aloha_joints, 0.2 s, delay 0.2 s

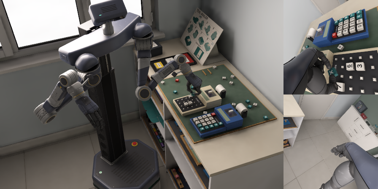R joints 104 69 -37 129 94 -108 15, 276 -365 319, 1 0 -100, 100 1 1, 96, tips 15 -12 123, 21 106 124, 4 106 125, -13 107 122, -28 104 102. L joints -46 33 99 124 -2 -95 -59, 374 328 89, 0 1 -100, -100 -6 0, 8, tips 18 -30 107, 18 -61 109, 7 -45 63, -10 -43 56, -22 -42 51. Torso joints 592. Base. Camera 1314 -1035 1406, -56 55 -62, 73 68 -7
[-0.803, 0.578, 1.732, 2.163, -0.035, -1.667, -1.034, 0.09, 0.018, -0.030, 0.107, 0.018, -0.061, 0.109, 0.007, -0.045, 0.063, -0.010, -0.043, 0.056, -0.022, -0.042, 0.051, 1.815, 1.196, -0.640, 2.260, 1.640, -1.893, 0.256, 1.00, 0.015, -0.012, 0.123, 0.021, 0.106, 0.124, 0.004, 0.106, 0.125, -0.013, 0.107, 0.122, -0.028, 0.104, 0.102, 0.592, 0.000, 0.000, 0.000]

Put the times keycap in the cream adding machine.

[-0.727, 0.513, 1.542, 1.990, 0.114, -1.814, -1.269, 0.00, 0.018, -0.038, 0.102, 0.020, -0.051, 0.104, 0.007, -0.044, 0.063, -0.010, -0.043, 0.055, -0.021, -0.041, 0.051, 1.815, 1.199, -0.637, 2.259, 1.644, -1.894, 0.257, 1.00, 0.015, -0.012, 0.123, 0.021, 0.106, 0.124, 0.004, 0.106, 0.125, -0.013, 0.107, 0.122, -0.028, 0.104, 0.102, 0.591, 0.000, 0.000, 0.000]
